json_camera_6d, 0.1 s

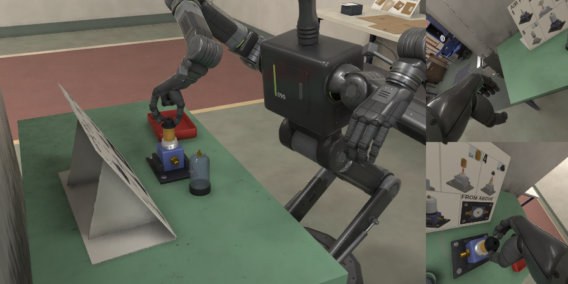R -123 -63 1218, 0 89 46, -94 -16 31, 35, tips 15 21 124, 24 71 125, 6 71 125, -10 41 62, -21 39 57. L 298 17 870, 0 89 46, 82 -26 51, 52, tips 15 -13 124, 21 -80 125, 4 -80 125, -12 -81 122, -28 -83 109. Base. Camera 652, 0 -89 -45
{"right": {"position": [-0.123, -0.063, 1.218], "rotation": [-0.347, 0.430, -0.834, -0.938, -0.155, 0.310], "gripper": 0.035, "thumb": [0.015, 0.021, 0.124], "index": [0.024, 0.071, 0.125], "middle": [0.006, 0.071, 0.125], "ring": [-0.010, 0.041, 0.062], "little": [-0.021, 0.039, 0.057]}, "left": {"position": [0.298, 0.017, 0.870], "rotation": [-0.571, -0.374, 0.731, 0.821, -0.262, 0.507], "gripper": 0.052, "thumb": [0.015, -0.013, 0.124], "index": [0.021, -0.080, 0.125], "middle": [0.004, -0.080, 0.125], "ring": [-0.012, -0.081, 0.122], "little": [-0.028, -0.083, 0.109]}, "base": [0.000, 0.000, 0.000]}

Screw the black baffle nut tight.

{"right": {"position": [-0.123, -0.064, 1.219], "rotation": [0.186, 0.450, -0.874, -0.983, 0.087, -0.165], "gripper": 0.034, "thumb": [0.016, 0.022, 0.124], "index": [0.024, 0.071, 0.125], "middle": [0.006, 0.071, 0.125], "ring": [-0.010, 0.041, 0.064], "little": [-0.021, 0.039, 0.059]}, "left": {"position": [0.298, 0.017, 0.870], "rotation": [-0.571, -0.371, 0.732, 0.821, -0.262, 0.507], "gripper": 0.052, "thumb": [0.015, -0.013, 0.124], "index": [0.021, -0.080, 0.125], "middle": [0.004, -0.080, 0.125], "ring": [-0.012, -0.080, 0.122], "little": [-0.028, -0.083, 0.109]}, "base": [0.000, 0.000, 0.000]}
